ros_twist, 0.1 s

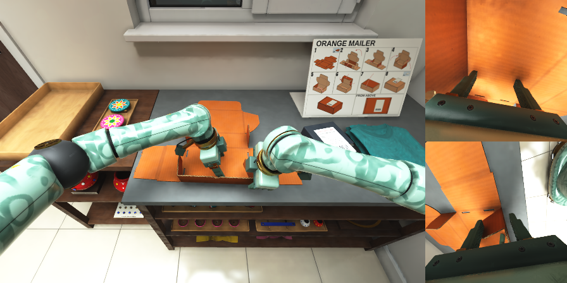R 476 -105 813, 30 14 -94, -95 5 -29, 56. L 537 -12 777, 1 -35 -94, 100 3 0, 80. Base. Head 2 48. Camera 177 3 1291, 67 2 -74, 3 -100 0

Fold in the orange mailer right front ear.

right_twist: {linear: {x: -0.027, y: 0.099, z: -0.008}, angular: {x: 0.00, y: 0.00, z: 0.04}}
right_gripper: {position: 0.048}
left_twist: {linear: {x: 0.000, y: 0.000, z: 0.000}, angular: {x: 0.00, y: 0.00, z: 0.00}}
left_gripper: {position: 0.080}
cmd_vel: {linear: {x: 0.000, y: 0.000}, angular: {z: 0.00}}
head: {pan: 0.00, tilt: 0.00}
